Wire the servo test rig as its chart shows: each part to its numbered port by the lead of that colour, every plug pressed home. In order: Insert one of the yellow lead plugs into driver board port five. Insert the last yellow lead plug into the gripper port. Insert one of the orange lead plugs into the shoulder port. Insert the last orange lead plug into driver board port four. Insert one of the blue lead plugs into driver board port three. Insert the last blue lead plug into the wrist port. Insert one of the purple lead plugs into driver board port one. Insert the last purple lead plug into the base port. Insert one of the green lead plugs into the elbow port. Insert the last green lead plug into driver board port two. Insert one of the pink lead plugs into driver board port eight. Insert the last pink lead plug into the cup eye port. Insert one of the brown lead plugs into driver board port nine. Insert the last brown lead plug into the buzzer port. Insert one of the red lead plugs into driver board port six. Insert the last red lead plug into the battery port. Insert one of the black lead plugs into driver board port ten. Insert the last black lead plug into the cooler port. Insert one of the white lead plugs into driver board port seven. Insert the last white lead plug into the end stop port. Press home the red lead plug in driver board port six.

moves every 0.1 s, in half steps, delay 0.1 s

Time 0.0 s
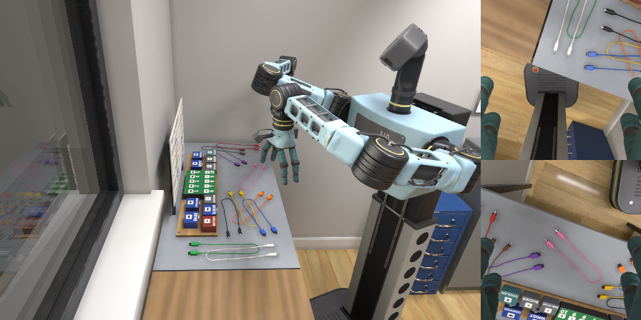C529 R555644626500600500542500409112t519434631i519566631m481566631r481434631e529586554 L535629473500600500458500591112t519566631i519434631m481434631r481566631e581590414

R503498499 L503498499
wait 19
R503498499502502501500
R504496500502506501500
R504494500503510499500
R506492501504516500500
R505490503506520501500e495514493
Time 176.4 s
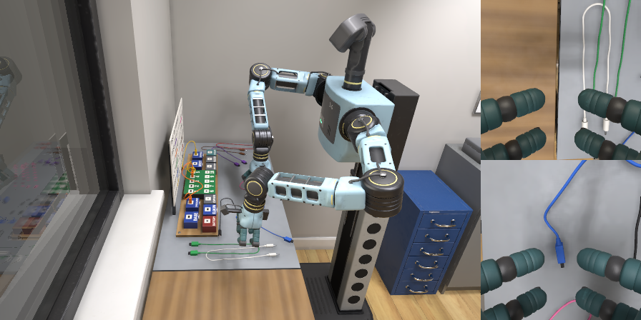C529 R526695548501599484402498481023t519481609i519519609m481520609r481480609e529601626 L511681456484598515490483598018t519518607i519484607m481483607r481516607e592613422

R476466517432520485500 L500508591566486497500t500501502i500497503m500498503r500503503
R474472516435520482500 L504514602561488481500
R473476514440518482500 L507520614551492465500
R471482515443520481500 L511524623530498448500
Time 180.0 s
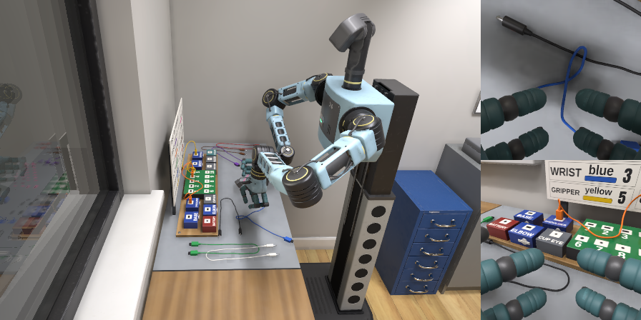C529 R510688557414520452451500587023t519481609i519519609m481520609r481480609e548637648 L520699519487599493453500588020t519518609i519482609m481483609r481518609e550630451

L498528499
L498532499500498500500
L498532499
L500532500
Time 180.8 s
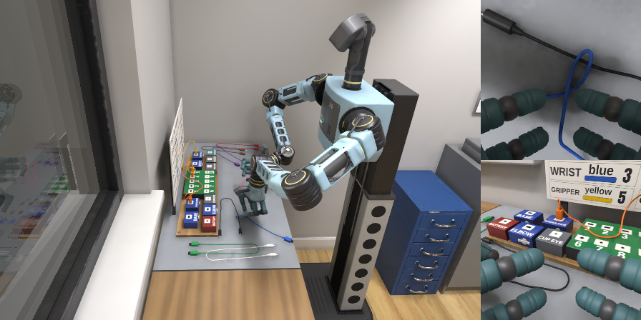C529 R510688558414520452451500587023t519481609i519519609m481520609r481480609e548637648 L519708519487599493453500588020t519518609i519482609m481483609r481518609e550634453

L503500499
hold
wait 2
Lt500495500i500505500m500505500r500495500
hold
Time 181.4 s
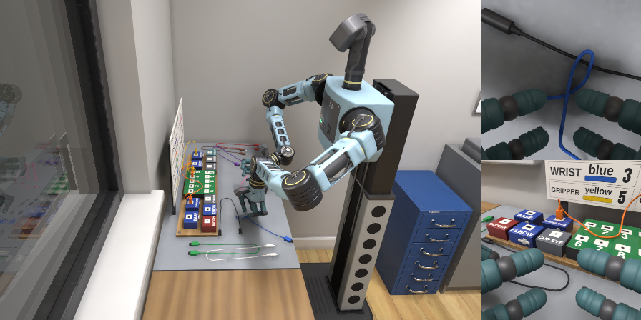C529 R510688558414520452451500587023t519481609i519519609m481520609r481480609e548637648 L519709519487599493453500588020t519518609i519482609m481483609r481518609e550634453

Lt500495500i500505500m500505500r500495500
Lt500495500i500505500m500505500r500495500
Lt500495500i500505500m500505500r500495500
Lt500495500i500505500m500505500r500495500
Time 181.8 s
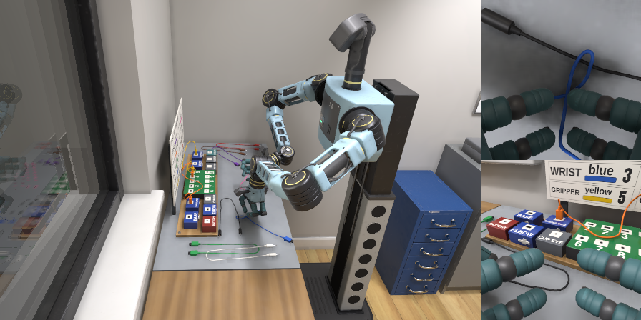C529 R510688558414520452451500587023t519481609i519519609m481520609r481480609e548637648 L519709519487599493453500588007t519511609i519488609m481489609r481512609e550634453

Lt500495500i500505500m500505500r500495500
Lt500495500i500505500m500505500r500495500
Lt500495500i500505500m500505500r500495500
Lt500495500i500505499m500506499r500494499
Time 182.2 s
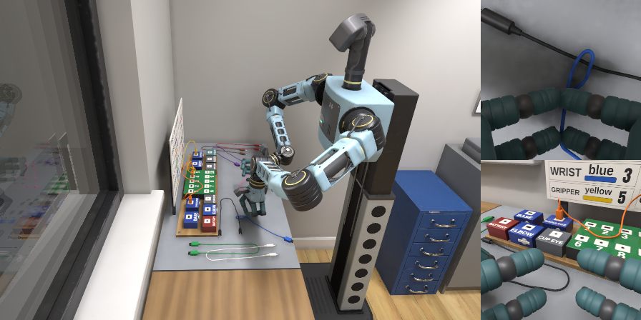C529 R510688558414520452451500587023t519481609i519519609m481520609r481480609e548637648 L519709519487599493453500588000t519505610i519493610m481493610r481508611e550634453

Lt500495500i500506499m500501499r500499499
Lt500495499i500507498m500501498r500499498
Lt500497497i500504496m500505496r500495496
Lt500494494i500510492m500510493r500490493
Lt500491490i500515486m500515488r500485488
L500490500t500489489i500518483m500517485r500482485
L500478500t500489490i500517484r500483485
L499460502500492500500
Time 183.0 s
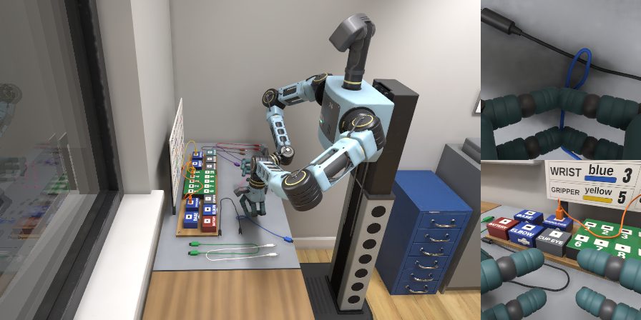C529 R510688558414520452451500587023t519481609i519519609m481520609r481480609e548637648 L519709519487599493453500588000t519503609i519493610m481495609r481506610e550634453

L496442503500482500500
L494428504500470500500
L493420505500464500500
L489418508498460499500
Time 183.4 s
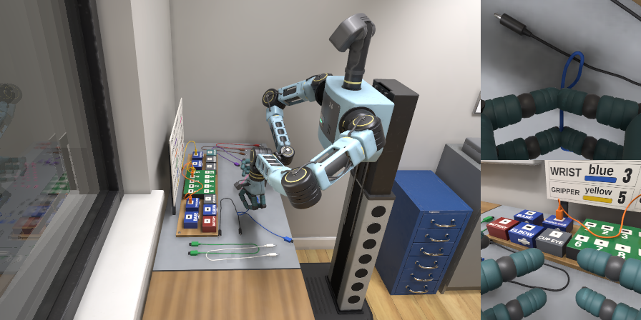C529 R510688557414520452451500587023t519481609i519519609m481520609r481480609e548637648 L518700519487599492445500583000t519503609i519494610m481495609r481505610e549632452

L487420509498458499500
L484424510498456499500
L484428510500456500500e479476521
L487436509500458500500e481474517
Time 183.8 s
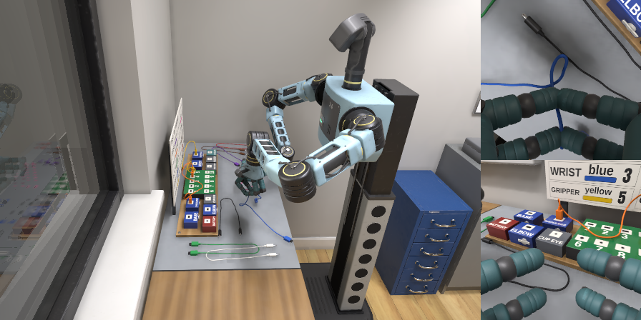C529 R510688558414520452451500587023t519481609i519519609m481520609r481480609e548637648 L516685521490599489425500566000t519503609i519494610m481495609r481505610e546628455

L489442508500458500500
L494452508500460500500
L497460507500462500500
L500468504500468500500e488476510
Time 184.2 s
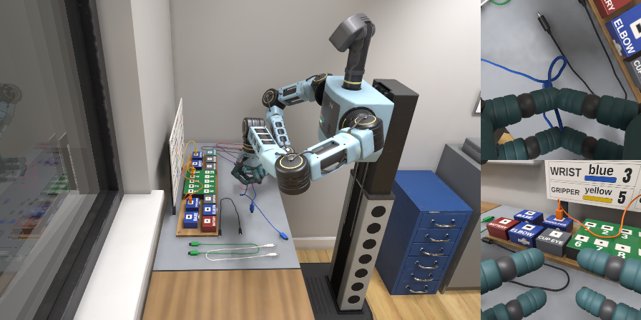C529 R510688558414520452451500587023t519481609i519519609m481520609r481480609e548637648 L513675522493599487410500544000t519503609i519494610m481495609r481505610e543624458

L501476503500474500500e489472508
L502484501498484499500
hold
L501496498500498500500
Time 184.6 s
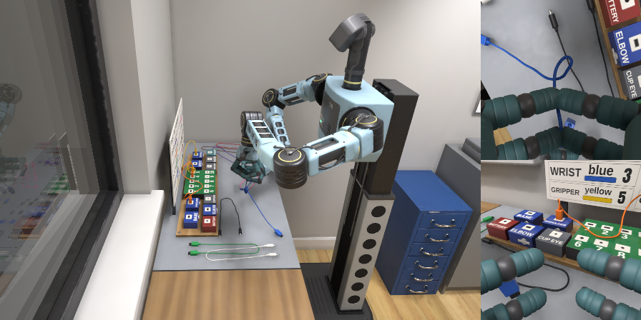C529 R510688558414520452451500587023t519481609i519519609m481520609r481480609e548637648 L513670523496599486404500529000t519503609i519494610m481495609r481505610e542620459

L503500499
L503500499
hold
hold
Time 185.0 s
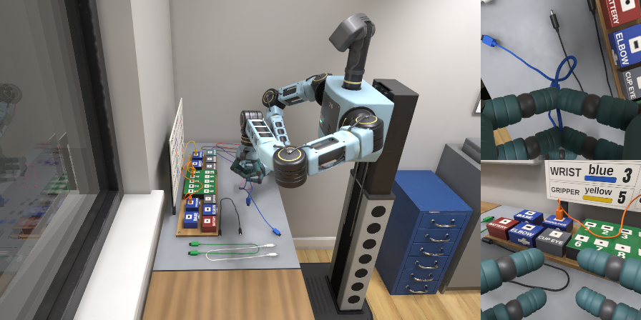C529 R510688558414520452451500587023t519481609i519519609m481520609r481480609e548637648 L513670523496599486404500528000t519503609i519494610m481495609r481505610e541620459

hold
hold
hold
hold
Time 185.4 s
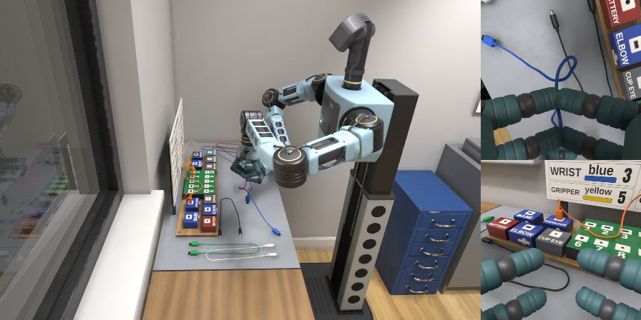C529 R510688558414520452451500587023t519481609i519519609m481520609r481480609e548637648 L513670523496599486404500528000t519503609i519494610m481495609r481505610e541620459

hold
hold
hold
hold
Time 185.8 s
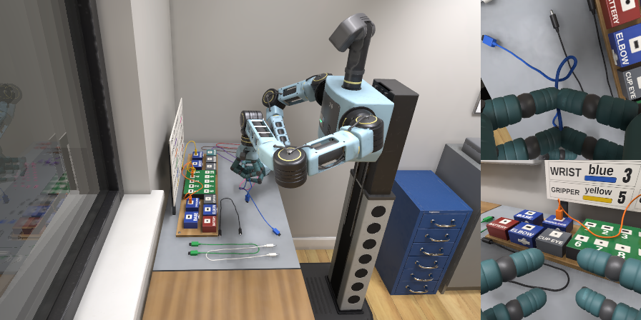C529 R510688558414520452451500587023t519481609i519519609m481520609r481480609e548637648 L513670523496599486404500528000t519503609i519494610m481495609r481505610e541620459

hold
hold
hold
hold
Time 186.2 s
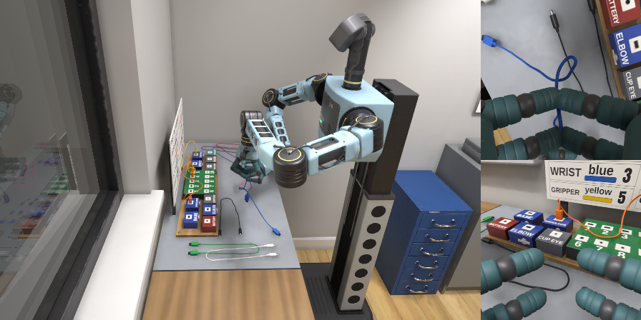C529 R510688558414520452451500587023t519481609i519519609m481520609r481480609e548637648 L513670523496599486404500528000t519503609i519494610m481495609r481505610e541620459

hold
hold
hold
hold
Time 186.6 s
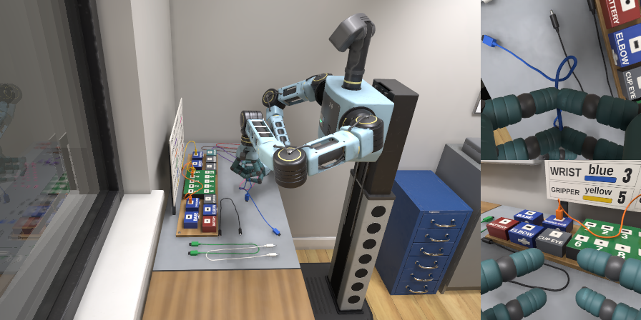C529 R510688558414520452451500587023t519481609i519519609m481520609r481480609e548637648 L513670523496599486404500528000t519503609i519494610m481495609r481505610e541620459

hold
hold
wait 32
R516504477498488504500
R532510453495478506500
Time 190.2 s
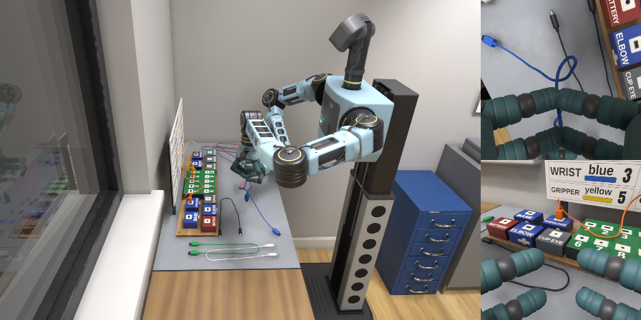C529 R510688557414519452451500587023t519481609i519519609m481520609r481480609e548637648 L513670523496599486404500528000t519503609i519494610m481495609r481505610e541620459

R544514437494470508500
R543516434494468508500e482514464
R532518440495470506500
R515520447495472506500
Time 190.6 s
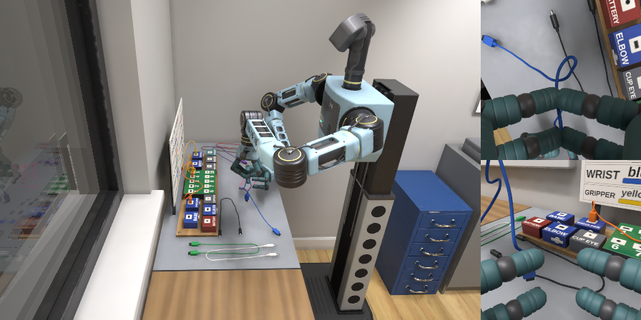C529 R517690546423513437437500577023t519481609i519519609m481520609r481480609e546640644 L513670523496599486404500528000t519503609i519494610m481495609r481505610e541620459

R504522451495474506500
R502520454495476506500
R501514470496484503500
R503506486
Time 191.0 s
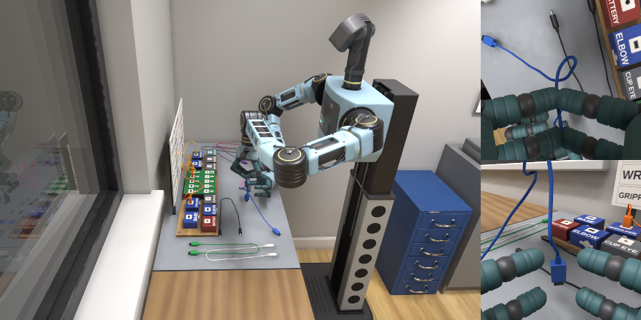C529 R518694537433508426426500567023t519481609i519519609m481520609r481480609e543642637 L513670523496599486404500528000t519503609i519494610m481495609r481505610e541620459

hold
hold
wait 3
R501498498
hold
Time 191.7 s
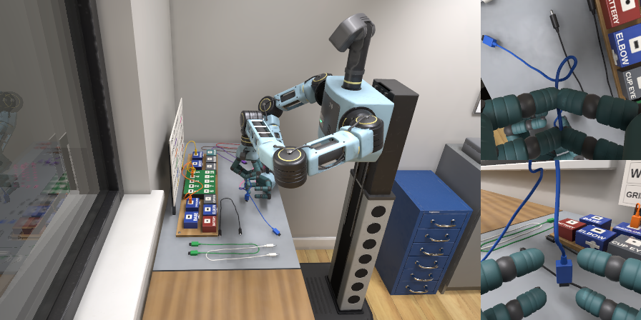C529 R518694536435508425424500566023t519481609i519519609m481520609r481480609e543642636 L513670523496599486404500528000t519503609i519494610m481495609r481505610e541620459

hold
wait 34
R490490493500492500500
R480484486500486500500
R477486480
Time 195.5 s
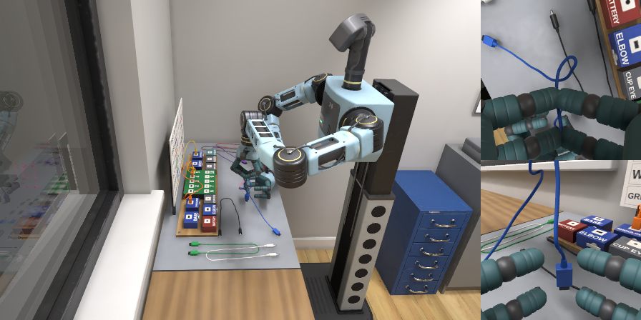C529 R517693536437508423423501564023t519481609i519519609m481520609r481480609e542642636 L513670523496599486404500528000t519503609i519494610m481495609r481505610e541620459

R478494476
R484500479
R490500484
R495500491
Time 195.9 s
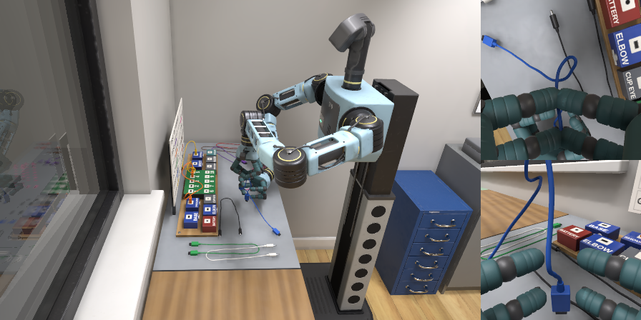C529 R513693532439508421421501561023t519481609i519519609m481520609r481480609e540640634 L513670523496599486404500528000t519503609i519494610m481495609r481505610e541620459

hold
hold
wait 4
Rt500505500i500495500m500495500r500505500
hold
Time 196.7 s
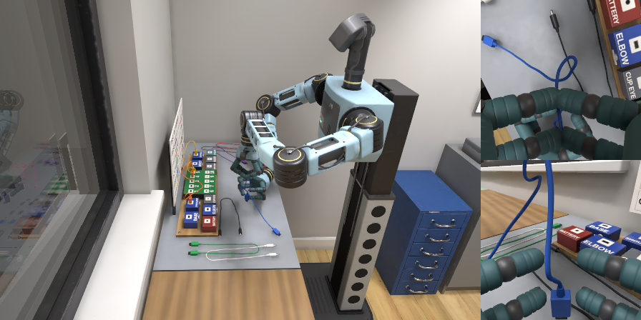C529 R513693531439508421421501561023t519481609i519519609m481520609r481480609e540640633 L513670523496599486404500528000t519503609i519494610m481495609r481505610e541620459

Rt500505500i500495500m500495500r500505500
Rt500505500i500495500m500495500r500505500
Rt500505500i500495500m500497500r500503500
Rt500505500i500495501m500501500r500500499
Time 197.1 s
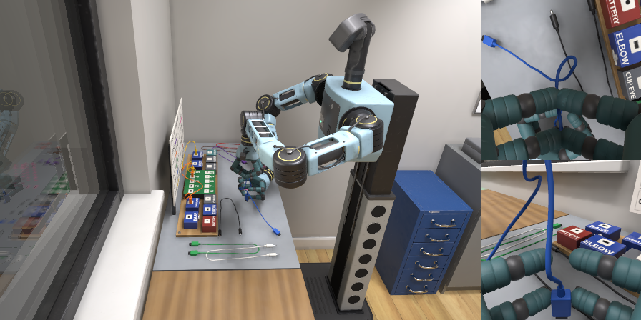C529 R513693531439508421421501561010t519488609i519513609m481515610r481485610e540640633 L513670523496599486404500528000t519503609i519494610m481495609r481505610e541620459

Rt500505500i500495500m500501499
Rt500505500i500495500r500500499
Rt500505500i500495500
Rt500501498i500498498m500496498r500503498
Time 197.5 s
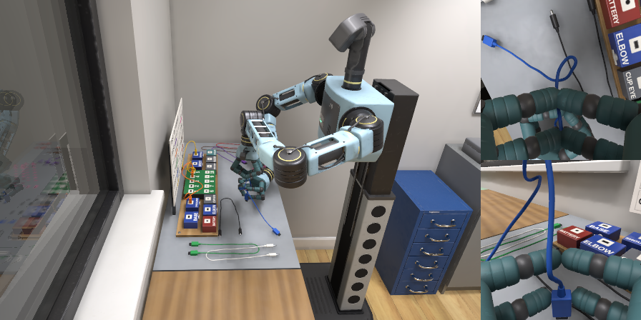C529 R513693531439508421421501561000t519494610i519508609m481516609r481485609e540640633 L513670523496599486404500528000t519503609i519494610m481495609r481505610e541620459

Rt500501497i500497496m500495497r500505497
Rt500499499i500499498m500497499r500503499
Rt500500499m500498499r500502499
Rr500502499
hold
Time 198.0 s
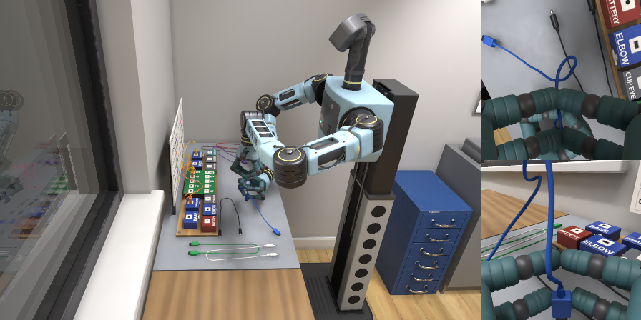C529 R513693531439508421421501561000t519493608i519507608m481515609r481486609e540640633 L513670523496599486404500528000t519503609i519494610m481495609r481505610e541620459

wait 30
L501504498t500492493i500515487m500513488r500487488
L502510496t500502497i500504493m500503494r500497494
L503516493t500513500i500491498m500490499r500510499
L503518490t500516500i500486499m500485500r500514500
L503516486t500512501m500484501r500515501
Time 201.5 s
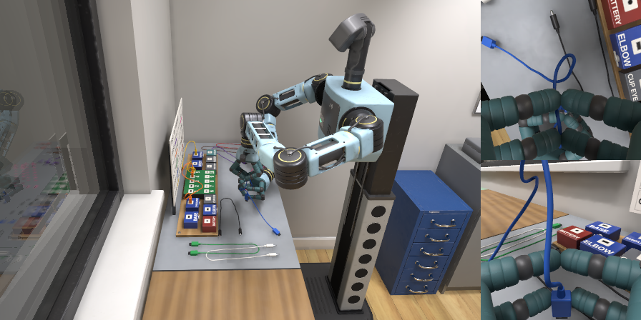C529 R513693531439508421421501561000t519493608i519507608m481515609r481486609e540640633 L513672522496599486404500528003t519510608i519491608m481491608r481510608e542620459

L503508484t500507501m500490501r500509501
Rt500503499i500496498m500494497r500506497 L503494479m500497500r500503500
Rt500507495i500489491m500487491r500513491 L503480475t500501500
Rt500511491i500484485m500481484r500519484 L503464466
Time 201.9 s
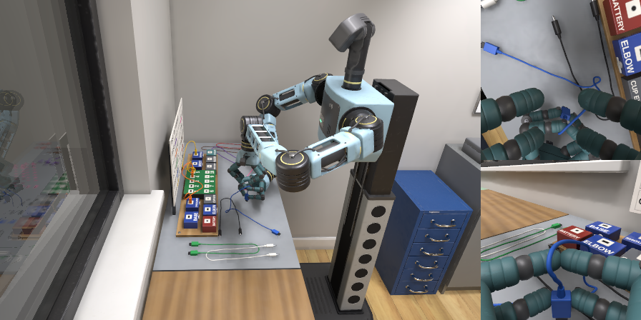C529 R513693531439508421421501561000t519494608i519506608m481514609r481486609e540640633 L513673519496599486404500528024t519520609i519480609m481479609r481520609e543621456

Rt500511490i500484484m500481483r500519483 L505454458
Ri500485485m500481484 L507454454
Rt500510492i500485486 L505462458
Rt500510492 L502476472
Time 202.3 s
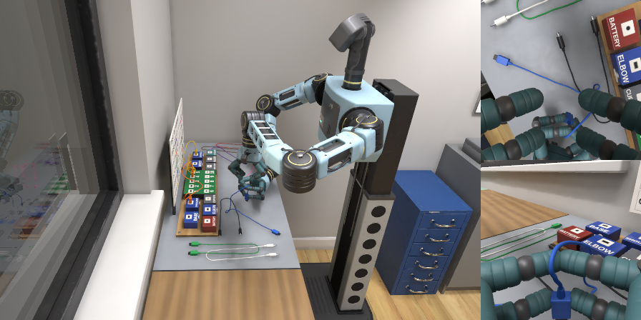C529 R513693531439508421421501561000t519495607i519505607m481513608r481487608e540640633 L514665512496599486404500528024t519520609i519480609m481480609r481520609e546618450

L502488487
hold
hold
hold
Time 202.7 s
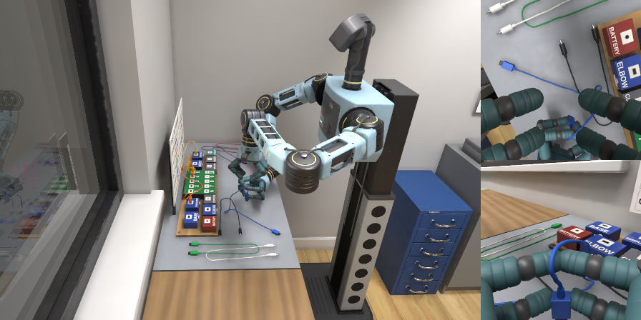C529 R513693531439508421421501561000t519495607i519505607m481513608r481487608e540640633 L514663509496599486404500528024t519520609i519480609m481480609r481520609e548616448

hold
hold
hold
hold
